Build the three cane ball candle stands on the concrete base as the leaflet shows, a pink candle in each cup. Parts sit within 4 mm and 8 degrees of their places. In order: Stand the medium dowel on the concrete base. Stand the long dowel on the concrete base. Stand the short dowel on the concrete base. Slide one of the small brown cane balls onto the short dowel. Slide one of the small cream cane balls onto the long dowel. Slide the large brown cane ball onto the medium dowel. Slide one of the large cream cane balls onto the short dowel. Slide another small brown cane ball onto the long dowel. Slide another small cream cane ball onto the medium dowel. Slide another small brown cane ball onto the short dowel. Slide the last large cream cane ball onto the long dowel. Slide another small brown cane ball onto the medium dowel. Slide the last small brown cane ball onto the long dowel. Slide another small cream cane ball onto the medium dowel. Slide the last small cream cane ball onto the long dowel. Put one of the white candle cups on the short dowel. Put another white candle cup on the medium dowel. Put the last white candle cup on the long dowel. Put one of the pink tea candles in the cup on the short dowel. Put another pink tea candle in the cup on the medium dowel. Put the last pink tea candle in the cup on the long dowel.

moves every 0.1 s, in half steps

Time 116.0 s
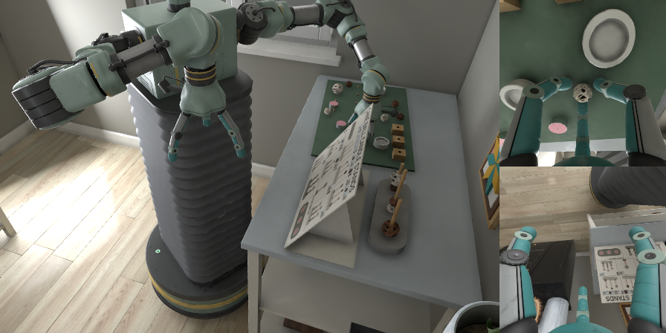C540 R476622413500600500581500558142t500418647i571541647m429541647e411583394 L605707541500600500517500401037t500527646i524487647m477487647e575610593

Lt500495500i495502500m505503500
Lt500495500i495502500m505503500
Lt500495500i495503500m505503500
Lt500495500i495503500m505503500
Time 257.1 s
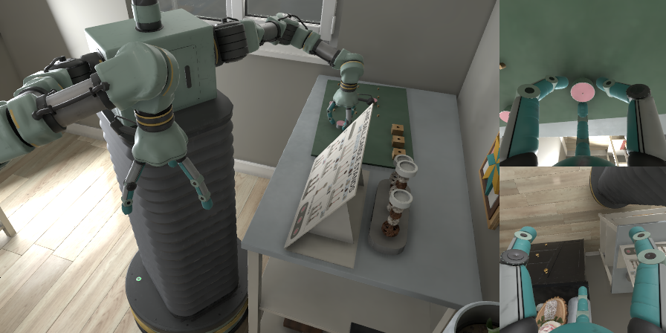C540 R462622376500600500582500557142t500418647i571541647m429541647e397582358 L589707562500600500515500401047t500531647i529483647m473485647e527623587

Lt500495500i496502500m505503500
Lt500495500i496503500m505503500
Lt500495500i496503500m505503500
Lt500495500i496503500m505503500
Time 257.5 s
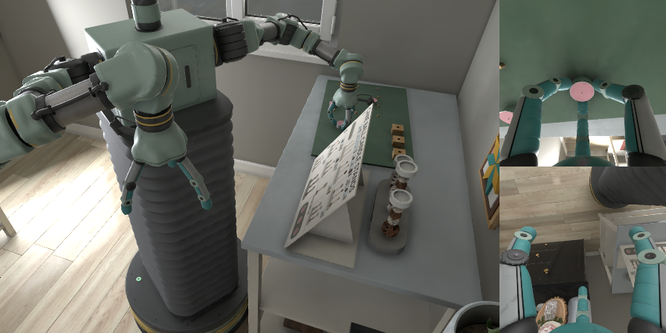C540 R462622376500600500582500557142t500418647i571541647m429541647e397582358 L589707562500600500515500401036t500526647i524486647m478488647e527623587

Lt500495500i496502500m505503500
Lt500498499i498501499m503502498
L498494501t500495498i493504497m508505496
L498488501t500491496i487507494m513508493
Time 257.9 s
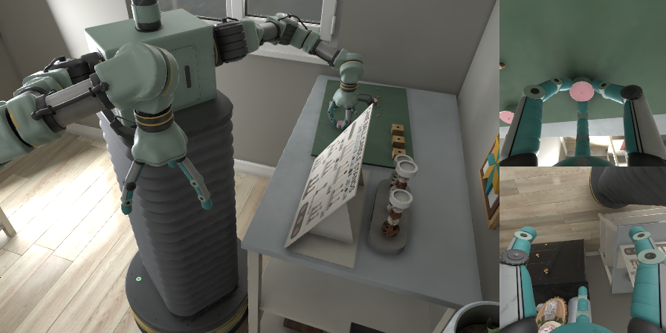C540 R462622376500600500582500557142t500418647i571541647m429541647e397582358 L589707562500600500515500401033t500524647i523487646m480488647e527623587

L498476501t500489496i486508494m514508493
L499462498
L504434491
L511410478t500490496e510464502
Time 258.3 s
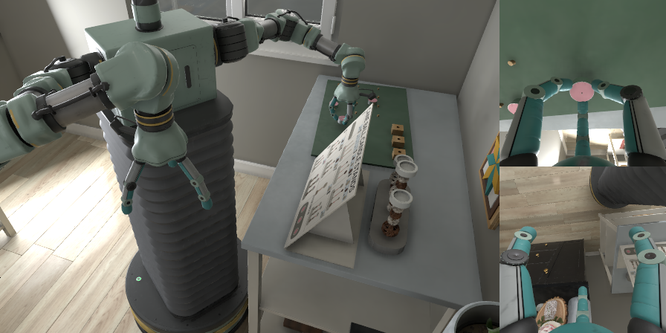C540 R462622376500600500582500557142t500418647i571541647m429541647e397582358 L589699561500600500516500401032t500524646i523487646m480489646e527620588

L522396456e528458492
L530394438e543464479
L539400420e561466465
L542406414
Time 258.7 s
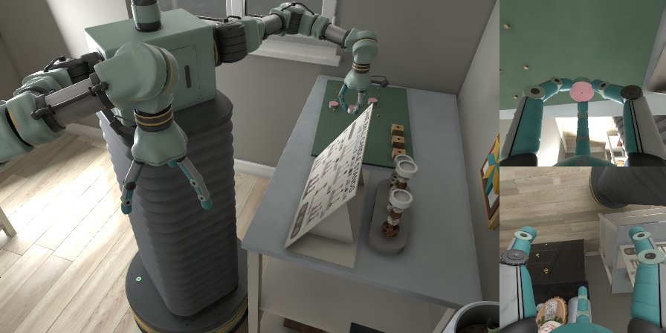C540 R462622376500600500582500557142t500418647i571541647m429541647e397582358 L595682550500600500515500401032t500524646i523487646m480489646e532614585

L543416407
L541420403
L540424397e575478437
L538428393
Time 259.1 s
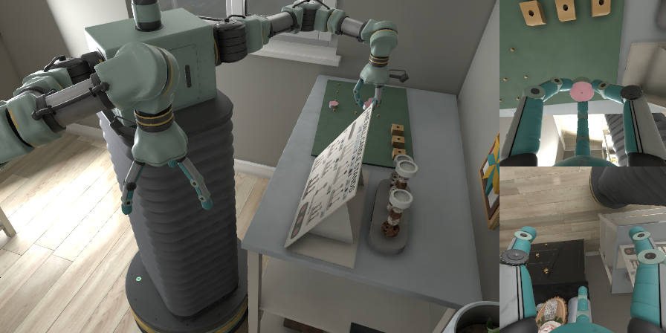C540 R462622376500600500582500557142t500418647i571541647m429541647e397582358 L603669533500600500515500401032t500524646i523487646m480489646e544608577

L536434390
L534436386
L532440383
L530444382
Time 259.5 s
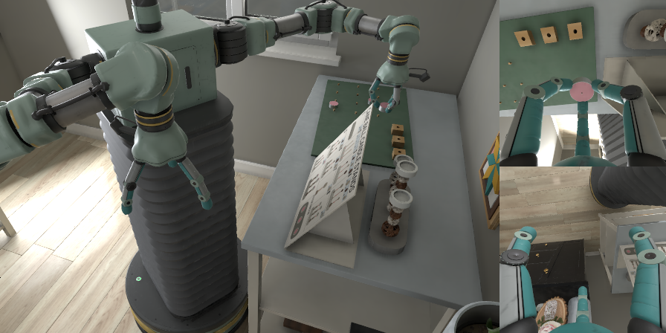C540 R462622376500600500582500557142t500418647i571541647m429541647e397582358 L609659516500600500515500401032t500524646i523487646m480489646e557605564

L526448379
L522454377
L516462373e549476392
L510468370
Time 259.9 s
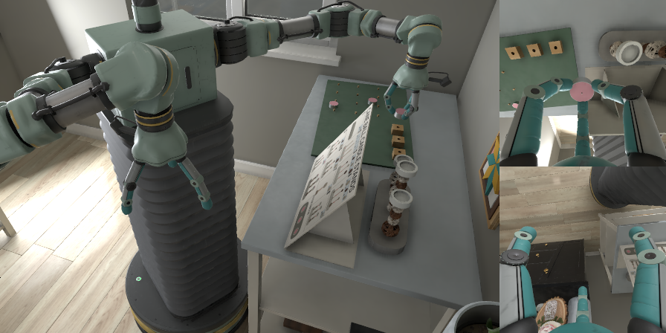C540 R462622376500600500582500557142t500418647i571541647m429541647e397582358 L614651492500600500515500401032t500524646i523487646m480489646e566602547

L505480370
L498496374
L491518391
L487534412499498498500
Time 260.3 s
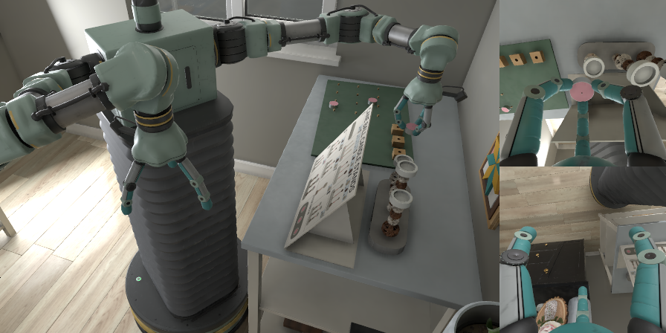C540 R462622376500600500582500557142t500418647i571541647m429541647e397582358 L614652470500600500515500401032t500524646i523487646m480489646e572599529

L487538446
L492532472
L494518494
L496506500
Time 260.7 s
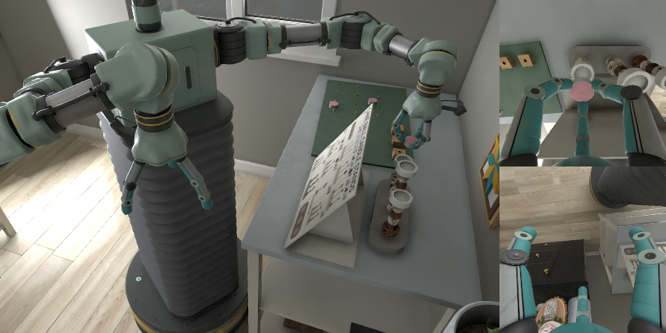C540 R462622376500600500582500557142t500418647i571541647m429541647e397582358 L613657465500600500516500401032t500524646i523487646m480489646e573602524

L496500502
hold
hold
L496512500
L493528499
